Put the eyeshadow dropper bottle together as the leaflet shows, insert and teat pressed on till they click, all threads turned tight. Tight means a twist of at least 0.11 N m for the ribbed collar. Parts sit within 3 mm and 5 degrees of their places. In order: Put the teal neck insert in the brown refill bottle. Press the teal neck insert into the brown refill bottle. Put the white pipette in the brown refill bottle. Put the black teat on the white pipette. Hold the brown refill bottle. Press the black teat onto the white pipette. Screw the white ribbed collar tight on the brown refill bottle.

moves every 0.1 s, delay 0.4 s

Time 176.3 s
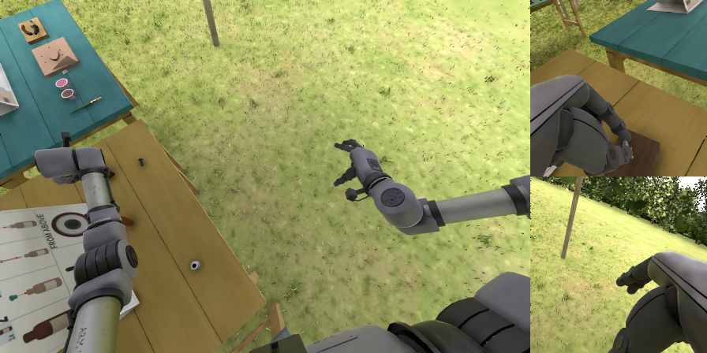C569 R557641315473591531512471595096t515488623i526605624m505606625r489540567l473538560e634560271 L342665325503593537598491516000t515462624i521445626m505456572r489460564l473463558e416621245

L500479500
L501473498
L508471489
L518475477
L527481466
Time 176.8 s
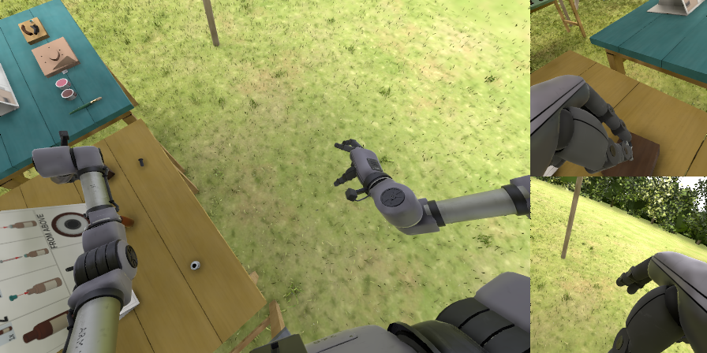C569 R557641315473591531512471595096t515488623i526605624m505606625r489540567l473538560e634560271 L342662325503593537598491516000t515462625i521445627m505456571r489459563l473463557e415621245

L531486460499501499500
L534488457
L534491456i499506498m500500499l500499499
L534492456500501499500
L534493455
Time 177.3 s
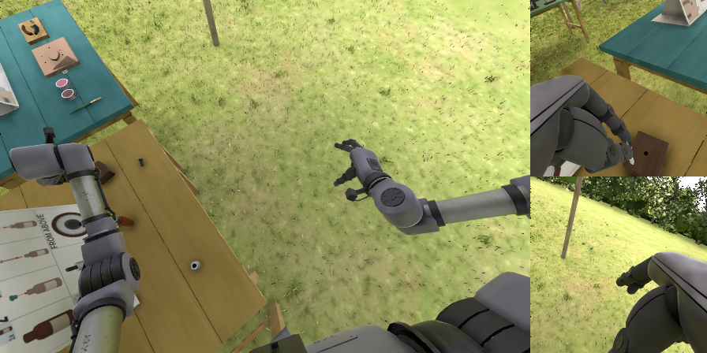C569 R557641316473591531512471595096t515488623i526605624m505606625r489540567l473538560e634560271 L350649314502593538598491516000t515462625i521445627m505456571r489459563l473463557e416631232

L534495456
L533497458
L528501465
L521504472
L512504484
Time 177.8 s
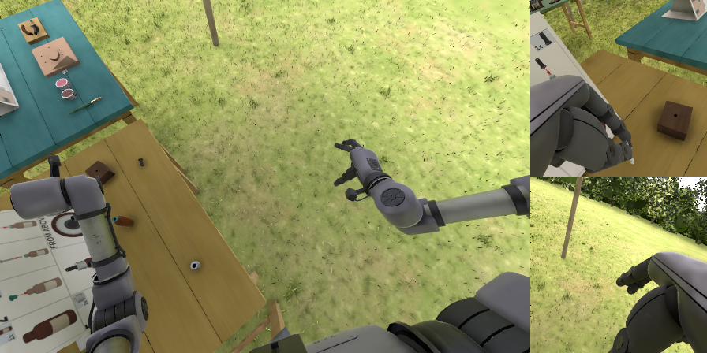C569 R557641316473591531512471595096t515488623i526605624m505606625r489540567l473538560e634560271 L369644289503592538599491515000t515462625i521446626m505456570r489459563l473462556e419642210

hold
hold
hold
L501503500500501500500
L501506500
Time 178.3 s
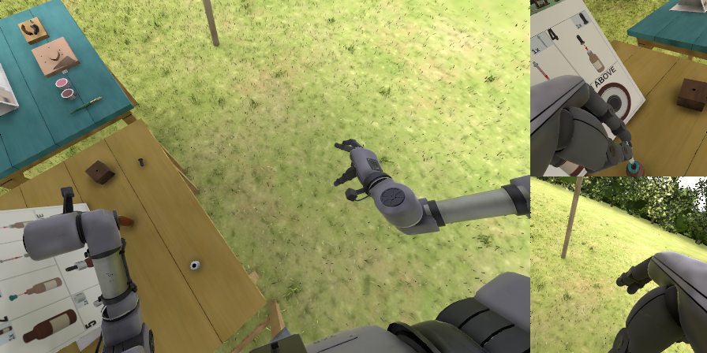C569 R557641315473591531512471595096t515488623i526605624m505606625r489540567l473538560e634560271 L379645277503593538599491514000t515462625i521446626m505456570r489459563l473462556e423645199

L501510500
L500513500
L500518500
L500522500
L500523500
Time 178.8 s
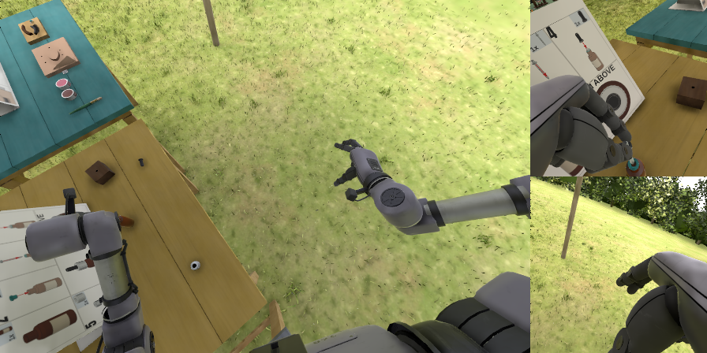C569 R557641315473591531512471595096t515488623i526605624m505606625r489540567l473538560e634560271 L379646277504593537599491514000t515462625i521446626m505456570r489459563l473462556e423646197

L500522500
L500520500
L500516500
L500511500
L500507500
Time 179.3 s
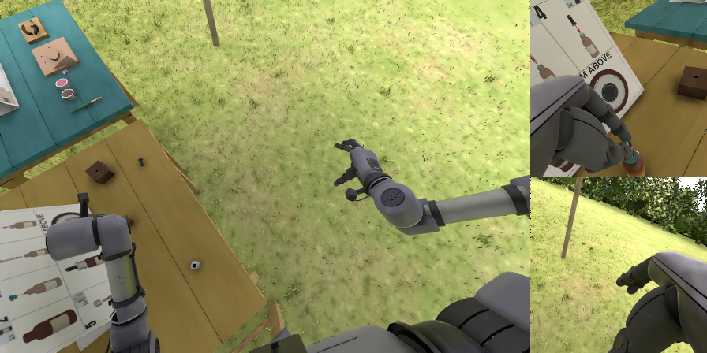C569 R557641315473591531512471595096t515488623i526605624m505606625r489540567l473538560e634560271 L379657277504593537599490514000t515462625i521446626m505456570r489459563l473462556e427647193

hold
L500501500
hold
hold
Lt501498499i500502499
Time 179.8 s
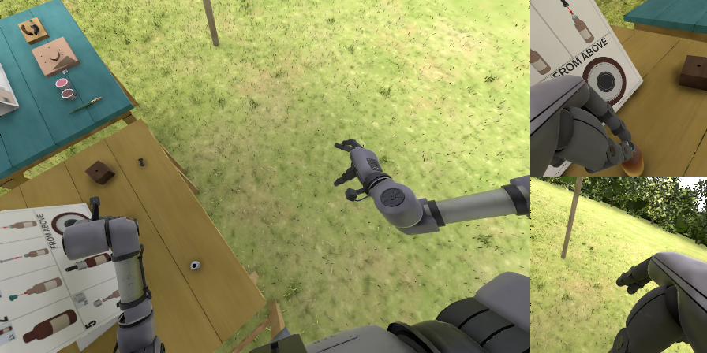C569 R557641316473591531512471595096t515488623i526605624m505606625r489540567l473538560e634560271 L379663277504593538599491514000t515462625i521446626m505456570r489459563l473462556e429648192

Lt500499500i500499500
L500500500500499501500t500501500
L500499500i500499500
L500493500500500500500t500501500i500499500
L500485503t500501500i500499500
L500480517502497499500t500505500i500495500
L501482534505492498500t501507499i501493499m500500502r500500502l500500502
L502492549507488497500t501509499i501491499m500500503r500501502l500501502
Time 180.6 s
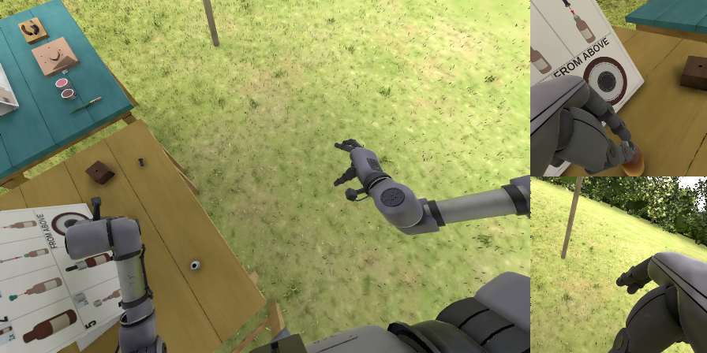C569 R557641315473591531512471595096t515488623i526605624m505606625r489540567l473538560e634560271 L379662277503593538599491514000t514464625i521444626m505456570r489459563l473462556e430648192

L502504555507486498500t500506500m500500503r500501502l500501503
L502514555508485498500t500503500i500497500m500500502
L502520552508484498500r500500501
L501525550508484499500m500500501
L501529550509484500500
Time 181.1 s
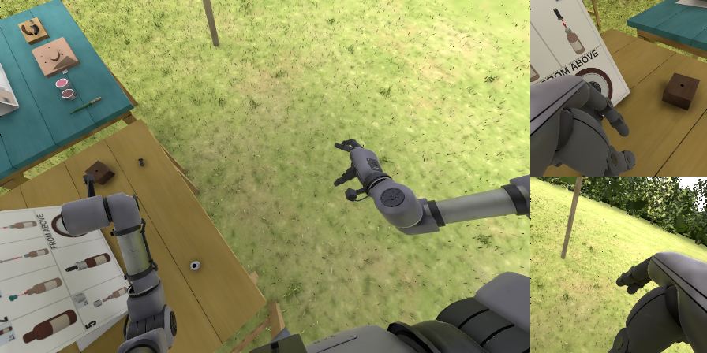C569 R557641316473591531512471595096t515488623i526605624m505606625r489540567l473538560e634560271 L379657296500589545595486528011t515472624i522435625m505457573r489460565l473462558e436647215

L501533546509484500500
L501536542508484500500
L500534534507487500500
L499529524505492501500
L499518512
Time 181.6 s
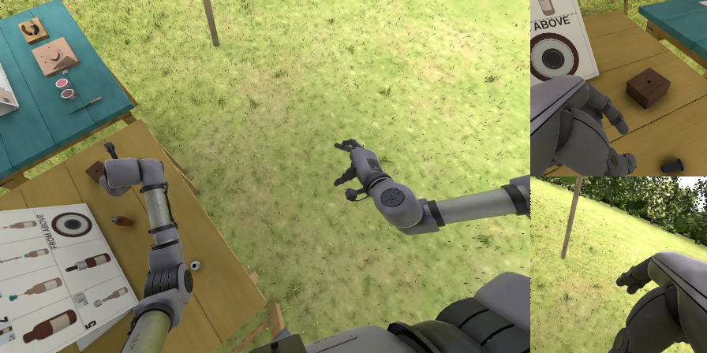C569 R557641316473591531512471595096t515488623i526605624m505606625r489540567l473538560e634560271 L379669323487582556583478551012t515473624i522434625m505457574r489460566l473463559e443639237

L500508503501499500500
hold
hold
L499501501
L498503503
